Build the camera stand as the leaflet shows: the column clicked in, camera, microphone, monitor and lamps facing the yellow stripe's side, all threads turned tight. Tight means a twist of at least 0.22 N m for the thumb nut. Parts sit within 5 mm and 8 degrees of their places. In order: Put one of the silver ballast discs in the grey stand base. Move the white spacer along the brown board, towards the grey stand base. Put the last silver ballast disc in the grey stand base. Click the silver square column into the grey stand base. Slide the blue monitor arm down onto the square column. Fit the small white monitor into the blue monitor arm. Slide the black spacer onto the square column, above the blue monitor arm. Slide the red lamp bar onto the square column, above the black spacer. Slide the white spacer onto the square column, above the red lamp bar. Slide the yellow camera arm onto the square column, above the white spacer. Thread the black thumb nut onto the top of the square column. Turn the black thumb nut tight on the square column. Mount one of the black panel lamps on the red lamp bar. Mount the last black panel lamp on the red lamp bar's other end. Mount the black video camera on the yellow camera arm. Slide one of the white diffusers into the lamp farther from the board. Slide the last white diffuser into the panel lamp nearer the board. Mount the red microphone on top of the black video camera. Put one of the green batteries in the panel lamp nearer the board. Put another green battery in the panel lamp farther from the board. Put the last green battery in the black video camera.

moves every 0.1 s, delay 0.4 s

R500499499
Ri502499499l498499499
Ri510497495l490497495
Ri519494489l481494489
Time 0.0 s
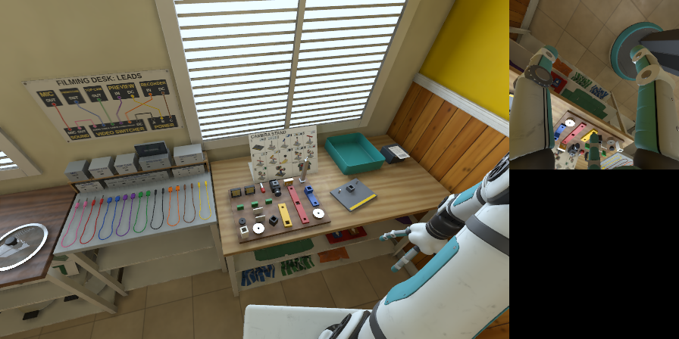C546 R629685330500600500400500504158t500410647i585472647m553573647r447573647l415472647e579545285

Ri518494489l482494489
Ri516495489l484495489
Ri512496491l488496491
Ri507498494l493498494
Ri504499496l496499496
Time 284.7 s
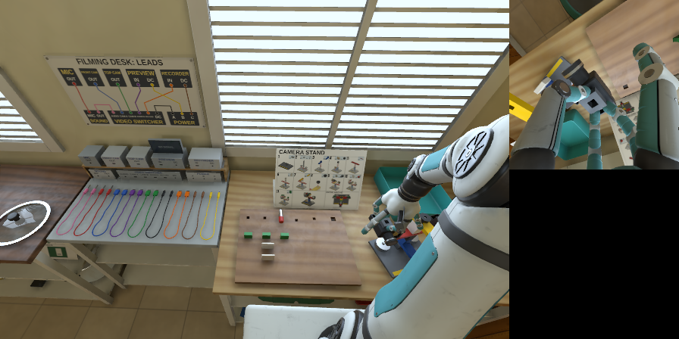C546 R613667349500600501490499599029t500477646i589471645m512518646r488519646l400468640e567540284

R554487494500494499500
R546495499500494499500
R533506500500496499500m489475484r511475484
R519514500500498499500
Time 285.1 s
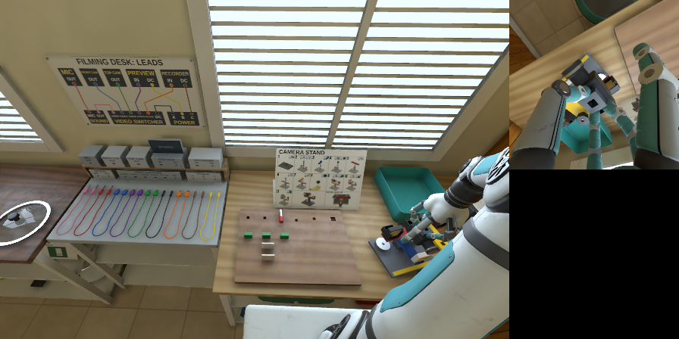C546 R637659339500600501486499599029t500477646i589471645m512518646r488518646l400468640e573541281

R508517499
R501513499
R498506499
hold
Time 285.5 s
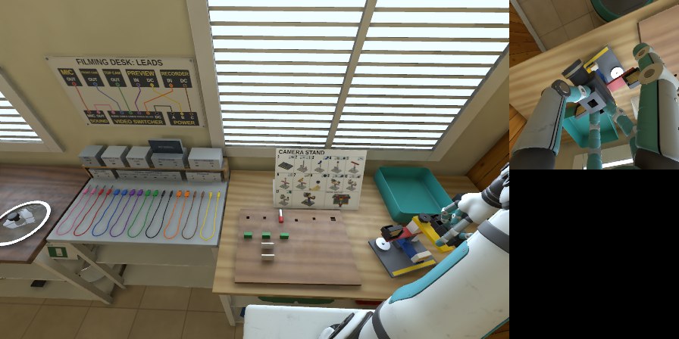C546 R656658337500600501478499597029t500477646i589471645m512518646r488518646l400468640e584547284

R499498499
Rm490475484r510474484
hold
hold
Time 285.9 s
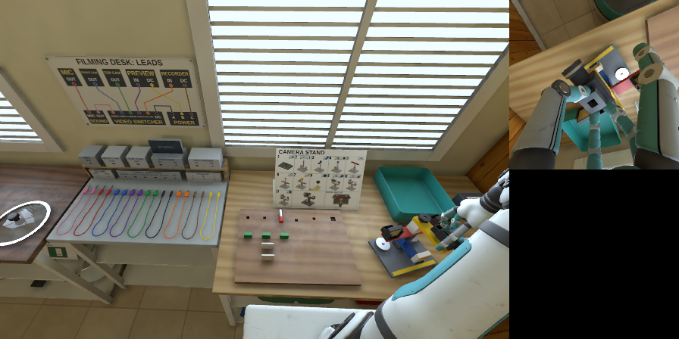C546 R659664337500600501477499597029t500477646i589471645m512518646r488518646l400468640e587549285

R497498499
hold
hold
hold
R499499499499499501500
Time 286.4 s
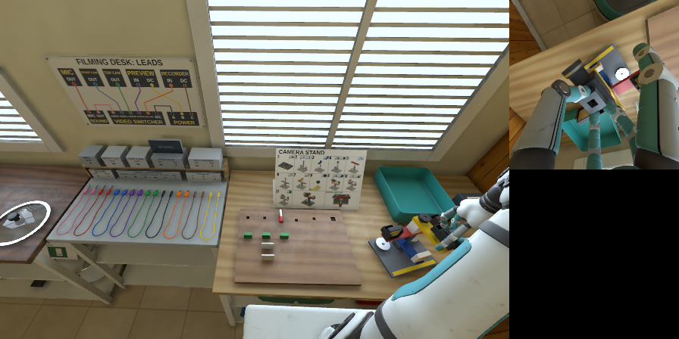C546 R659664337501600501477499597029t500477646i589471645m512518646r487518646l400468640e587549285

R499500499m491474484r509475484
R500501499499500501500
R500501499
R499502499
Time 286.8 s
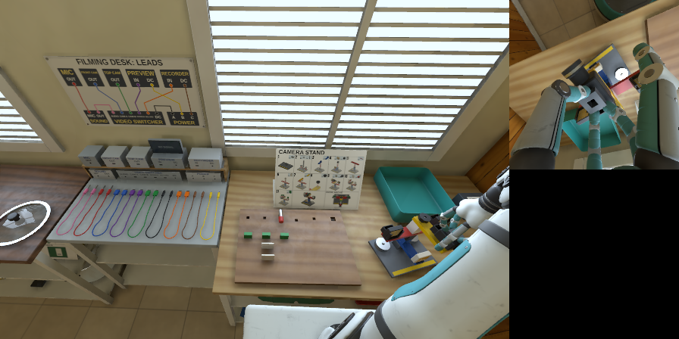C546 R658664337500600501477499597029t500477646i589471645m512518646r487518646l400468640e587549285

R499503499
R499503499
R499503499
R498504499
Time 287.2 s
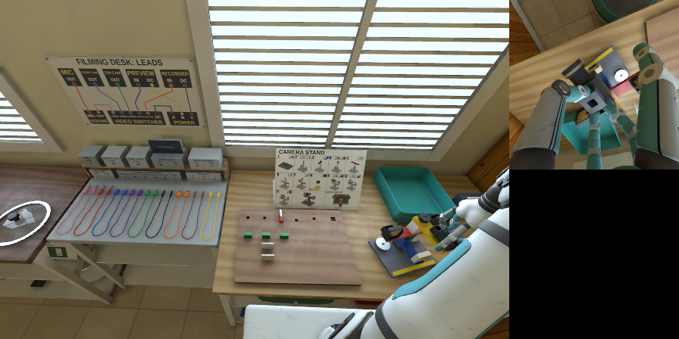C546 R659665337499600500476500597029t500477646i589471645m513518646r487518646l400468640e588550286

R498504499
R499503499
R500502499t500530480m491475485r508475485
R499501499
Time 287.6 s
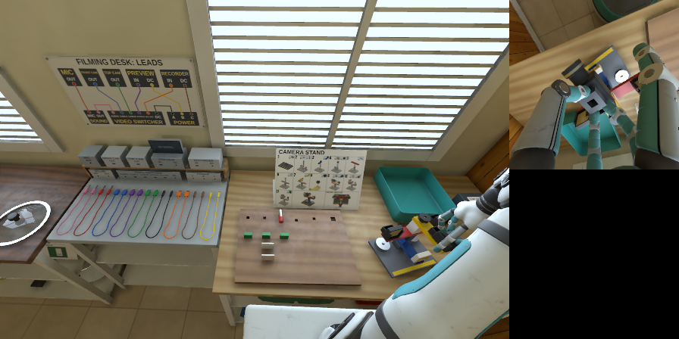C546 R659667337499600500477500597029t500477646i589471645m513518646r488518646l400468640e588551287

R499501499
hold
hold
Rt500516492m495487494r505487494
Rt500499500m500499500r500499500
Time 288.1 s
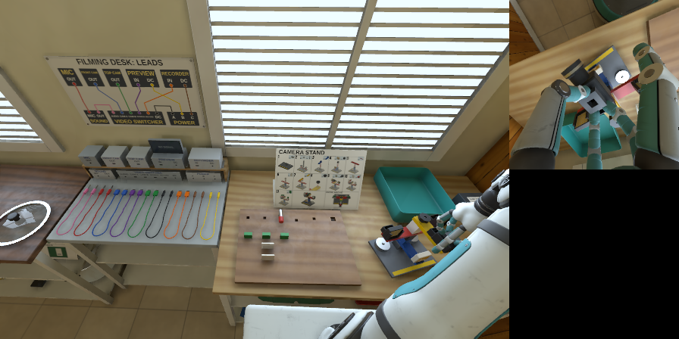C546 R659669337499600500476500597029t500477646i589471645m513518646r488518646l400468640e589551287

R499500499m500501500r499500500
Rm501501500r499501500
Rt500500499
R499499499i502499499m501501500r499501500l499500499
R499495499t500496500i503499499m504504500r496504500
R499490499t500494500i513496493m506507500r494506500l494498496
R499487499i516495491m505505500l491497493
R499486499t500498500i515495490m502503500
R499491499i512496491r499501501l489496491
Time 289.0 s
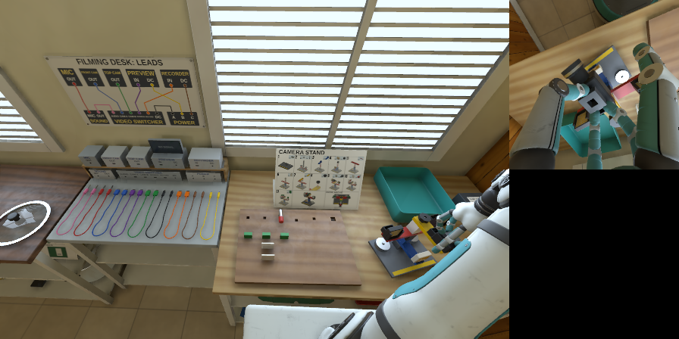C546 R658668337499600500476500597033t500474646i589471645m513520646r487520646l400468640e589551287

Ri508497493
hold
hold
R493494499500502500500t500498501i502499498m502502501r499502500l497499497
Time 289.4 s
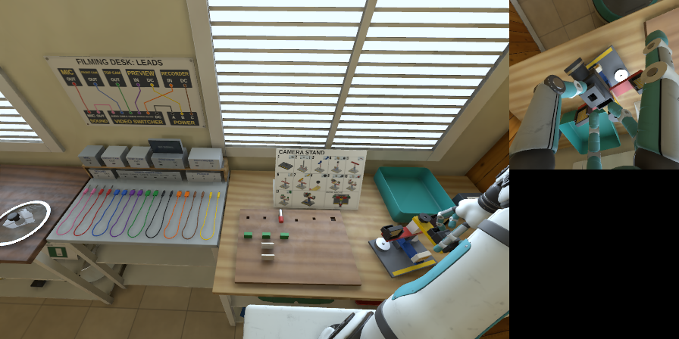C546 R658665337499600500477500597047t500468646i602467638m518525646r482525646l397467638e587550286

R485490498500506500500t500494501m504505501r497505500
R470495498501511499500t500491500m505507500r495507499
R457504498501516499500i501500499r496506500l497499497
R446511498500520499500
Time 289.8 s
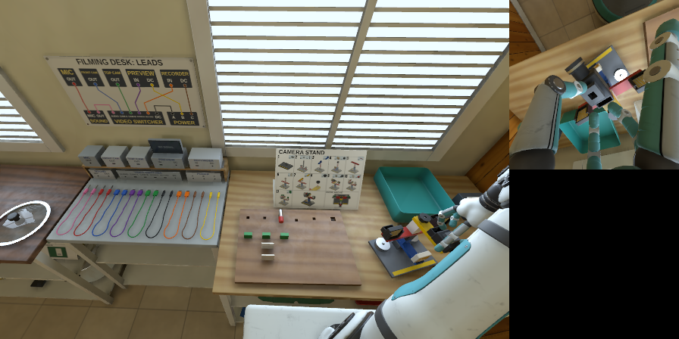C546 R658663337499600500476500597047t500469646i611464631m518526646r481526647l390464631e587550286

R440516498500522499500t500499500
R437518498501523499500
R437518497502522500500
R438518498502520500500
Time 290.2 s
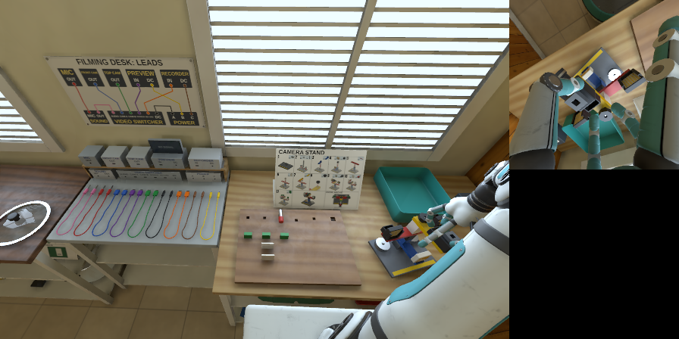C546 R646662337500600501492499600062t500461647i613463629m522531646r477531646l389464631e579545283

R438518499502519500500
R438519500502518501500
R438519502502517501500
R439519506502516501500
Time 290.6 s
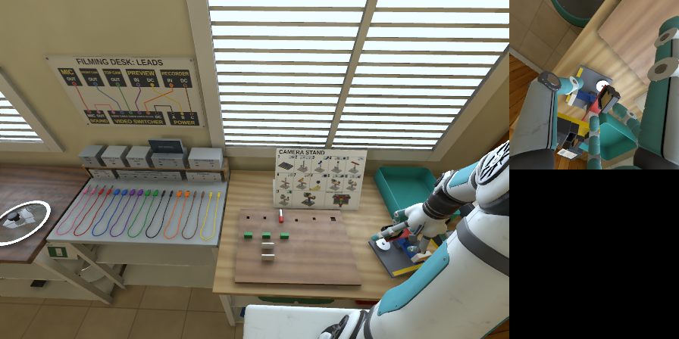C546 R620670337503600502526498597065t500460647i613463629m523533646r476533647l388464630e568539280

R439519508503516502500
R440519510503515502500
R441519513503514502500
R441519516503514502500
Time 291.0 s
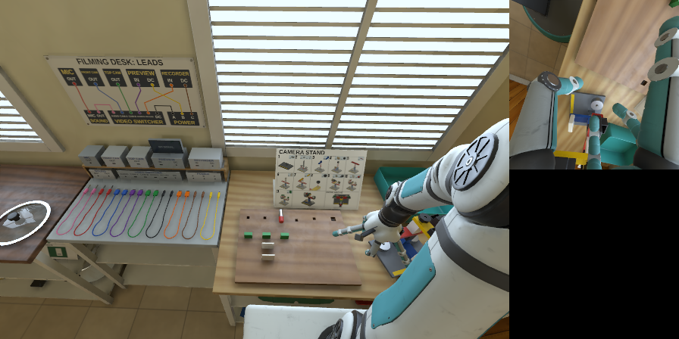C546 R593679337504600503552495586065t500460647i613463629m523533646r476533647l388464630e559537279

R441519518503514502500
R441518519503514503500
R441518519502515504500
R441519519502516504500
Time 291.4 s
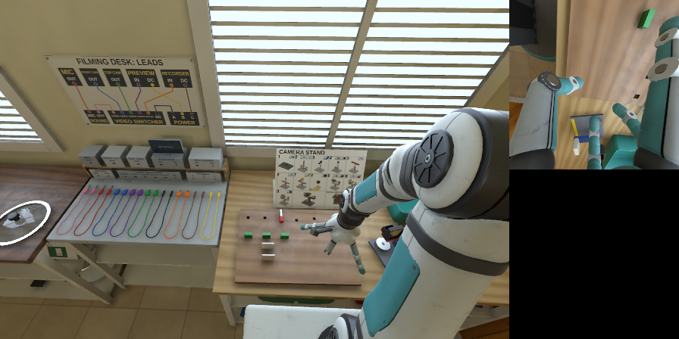C546 R569686341504600506568493573065t500460647i613463629m523533646r476533647l388464630e552538286

R442519519503516504500
R447519517503515504500
R455520515502513504500
R470519510502509503500
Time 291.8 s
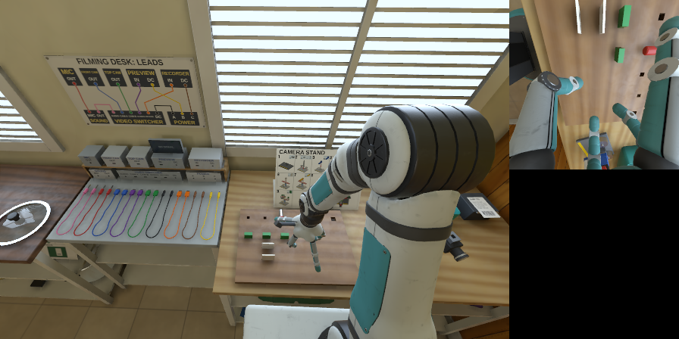C546 R540696350503600509584493553065t500460647i613463629m523533646r476533647l388464630e542543297

R483517506501505502500
R494510503
hold
hold
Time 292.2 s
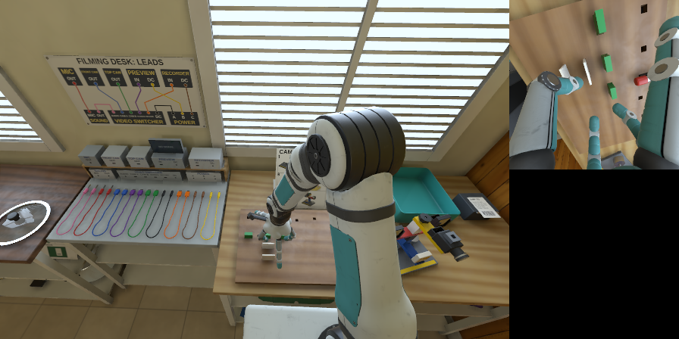C546 R517705357501599511594495533065t500460647i613463629m523533646r476533647l388464630e530551307

R500499499
R500500499
R501506500
R501513500
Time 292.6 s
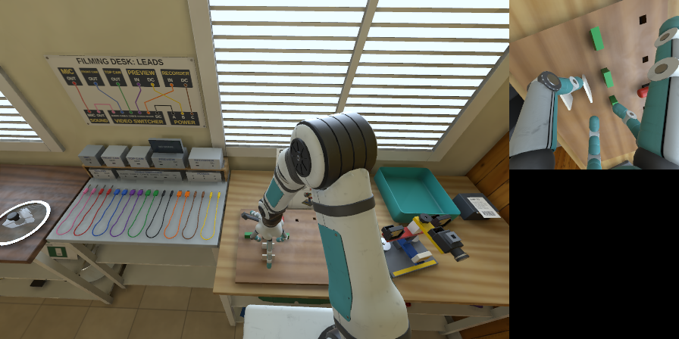C546 R512710359501599512596496528065t500460647i613463629m523533646r476533647l388464630e527555311

R501518499
R501520498
R501517499
R501512499
